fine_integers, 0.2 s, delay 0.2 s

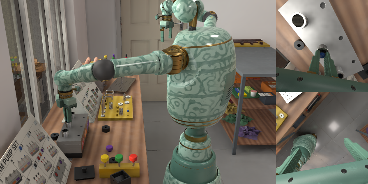R 404 -429 365, 0 0 -100, 0 -100 0, 110. L 503 459 118, 0 0 -100, -97 24 0, 13. Base. Camera -491 1448 807, 48 -80 -37, -86 -51 0
40387,-42910,36483,31398,22,6,11000,50263,45934,11753,-19324,24762,85,1265,0,0,0

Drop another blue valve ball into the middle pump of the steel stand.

40382,-42924,36476,31399,21,12,11000,50301,45951,11709,-19322,24750,65,3665,-8,0,-1
